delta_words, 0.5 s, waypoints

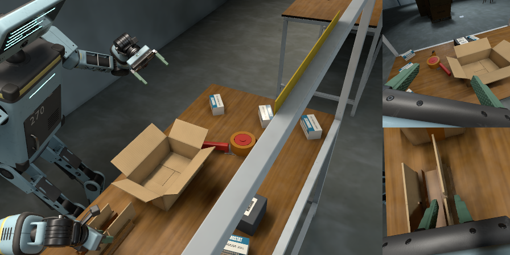R -376 896 533, 26 86 43, 85 0 -52, 35. L -213 645 1124, 66 42 -63, -75 35 -56, 110. Base. Camera 967, -6 65 76, 100 10 0

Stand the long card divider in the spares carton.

R up 1 away 1 tipaway 0 close 35 L left 1 tipaway 0 B500500500
